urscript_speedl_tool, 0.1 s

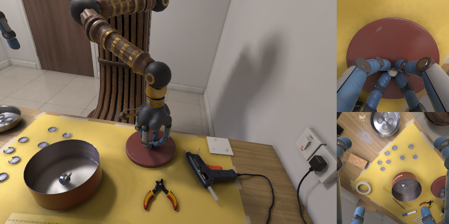R -483 180 493, 0 100 0, 100 0 -8, 195, tips 0 -110 179, 109 0 179, 0 109 179, -109 0 179. L 0 522 524, 0 100 0, -93 0 38, 20, tips 0 20 179, 19 0 180, 0 -20 180, -20 0 180. Camera 559, 7 58 81, 99 -13 0

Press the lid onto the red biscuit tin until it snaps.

speedl(in_tool([0.000, 0.000, 0.000, 0.00, 0.00, 0.00]), a=5) # right
rq_move(0) # right
set_thumb([0.000, 0.000, 0.000]) # right
set_index([0.000, 0.000, 0.000]) # right
set_middle([0.000, 0.000, 0.000]) # right
set_ring([0.000, 0.000, 0.000]) # right
speedl(in_tool([0.000, 0.000, 0.000, 0.00, 0.00, 0.00]), a=5) # left
rq_move(250) # left
set_thumb([0.000, -0.022, 0.004]) # left
set_index([0.045, 0.001, -0.005]) # left
set_middle([0.000, 0.000, 0.000]) # left
set_ring([-0.045, 0.001, -0.005]) # left
